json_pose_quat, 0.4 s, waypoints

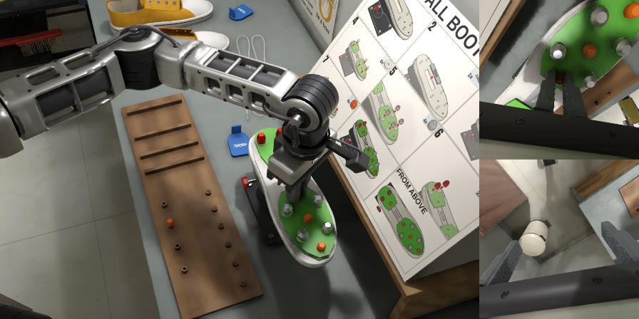R 321 -98 355, 0 0 -100, 0 100 0, 110. L 530 309 172, 0 0 -100, -61 -79 0, 12. Base. Camera 474 -176 873, -5 61 -79, 100 9 0
{"right": {"position": [0.321, -0.098, 0.355], "rotation": [0.000, 0.001, 1.000, 0.001], "gripper": 0.110}, "left": {"position": [0.530, 0.309, 0.172], "rotation": [0.001, -0.947, 0.321, -0.002], "gripper": 0.012}, "base": [0.000, 0.000, 0.000]}

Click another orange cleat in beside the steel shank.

{"left": {"rotation": [0.001, -0.947, 0.321, -0.001], "gripper": 0.022}}
